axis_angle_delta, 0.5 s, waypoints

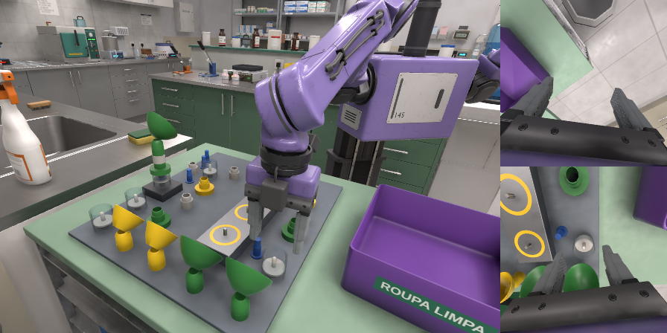R 500 -550 92, 0 0 -100, 58 82 0, 60. L 424 18 282, 0 0 -100, 0 100 0, 94. Base. Camera 810 -666 371, -88 19 -44, 20 98 4

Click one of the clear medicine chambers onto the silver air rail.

right position: 0.0 0.0 -5.7; rotation: -0.50 -0.86 0.07 0.3
left position: -0.1 0.0 0.0
base: 0.0 0.0 0.0
